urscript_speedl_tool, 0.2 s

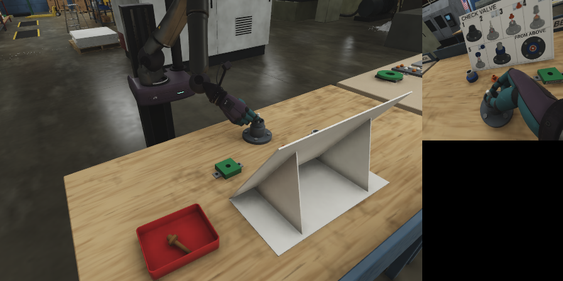R 146 431 774, 75 62 24, 30 0 -95, 0, tips 15 37 124, 16 57 124, 6 45 63, -10 42 56, -22 41 51. Base. Camera 1374, -2 56 83, 100 4 0

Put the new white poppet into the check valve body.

speedl(in_tool([0.000, 0.000, 0.000, 0.00, 0.00, 0.00]), a=5)
rq_move(255)
set_thumb([-0.005, -0.038, 0.009])
set_index([-0.005, 0.033, 0.008])
set_middle([0.000, 0.000, 0.000])
set_ring([0.000, 0.000, 0.000])
set_little([0.000, 0.000, 0.000])
set_base([0.000, 0.000, 0.00])
